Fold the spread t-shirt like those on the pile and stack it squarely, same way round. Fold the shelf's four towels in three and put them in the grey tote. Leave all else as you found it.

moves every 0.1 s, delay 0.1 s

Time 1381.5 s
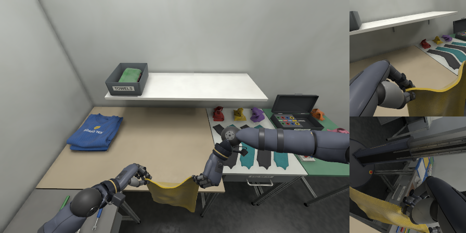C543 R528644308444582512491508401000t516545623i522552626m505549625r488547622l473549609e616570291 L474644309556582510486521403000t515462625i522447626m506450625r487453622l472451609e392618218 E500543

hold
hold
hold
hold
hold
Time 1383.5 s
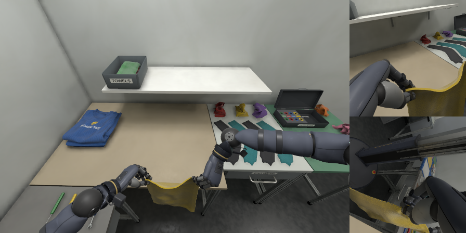C543 R528646307444582512491508401000t516545623i522552626m505549625r488547622l473549609e616570291 L474646309556582510486521403000t515462625i522447626m506450625r487453622l472451609e392617218 E500543

R500520500e500521500 L500520500e500521500
R500521500e500521500 L500521500e500521500
R500520500e500520500 L500519500e500520501
R500520500e500520500 L500520500e499520500
R500520499e500521500 L500520500e500520500
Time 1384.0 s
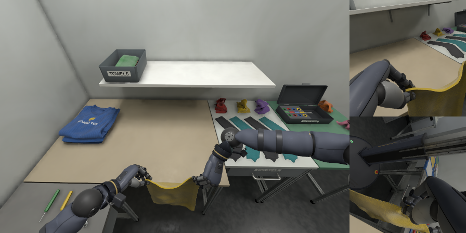C543 R528646308444582512491508401000t516545623i522552626m505549625r488547622l473549609e616570291 L474646309556582510486521403000t515462625i522447626m506450625r487453622l472451609e392617218 E500543

R500519499e500520500 L500519500e500520500
R500518500e500519500 L500518500e500520500
R500520500e500520500 L500520500e500520500
R500519500e500520500 L500519500e499520500
R500519500e500520500 L500519500e499520500
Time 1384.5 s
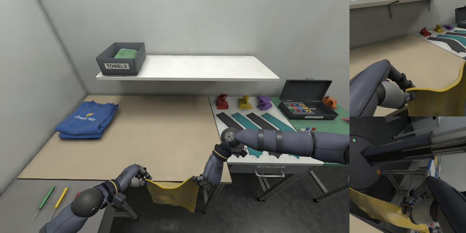C543 R528645307444582512491508401000t516545623i522552626m505549625r488547622l473549609e616571291 L474646309556582510486521403000t515462625i522447626m506450625r487453622l472451609e392618218 E500543

R500519500e500520500 L500520500e500520500
R500519500e500520500 L500519500e500520500
R500516500e501518499 L500515499e499520501
R500510500e501512499 L500509500e498515501
L500504500e499507501
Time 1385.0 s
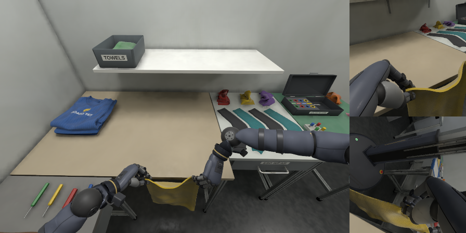C543 R528644307444582512491508401000t516545623i522552626m505549625r488547622l473549609e616570291 L474644309556582510486521403000t515462625i522447626m506450625r487453622l472451609e392617218 E500543

Le500501500
hold
hold
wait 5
R501500503500501500500 L500500504
R501500508501501500500 L500500509
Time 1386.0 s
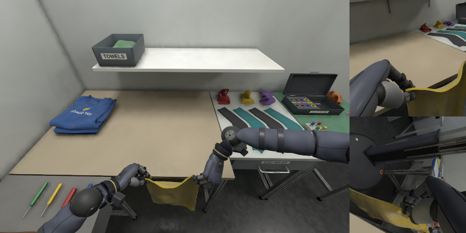C543 R528644308444582512491508401000t516545623i522552626m505549625r488547622l473549609e616570291 L474644309556582510486521403000t515462625i522447626m506450625r487453622l472451609e392618219 E500543

R501500515502501500500 L500500515
R500500521502502500500 L500500521
R500500525503503500500 L500499525
R501500527504503500500e494498506 L500499528
R501500528504502500500e493497507 L500500529
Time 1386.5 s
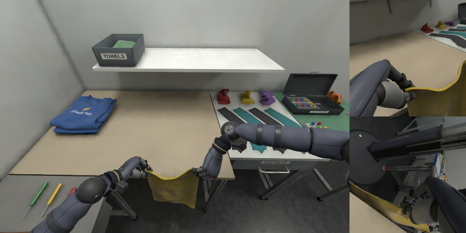C543 R528643316445582516488512401000t516545623i522552626m505549625r488547622l473549609e614570293 L474644318556582510485521403000t515462625i522447626m506450625r487453622l472451609e393621227 E500543

R501500529504502500500e492500507 L500500529
R501500528504503500500e492501507 L500500529
R501500528504503500500e492500507 L500499530
R501500529504503500500e492499507 L500499529
R501500529504503500500 L500500529
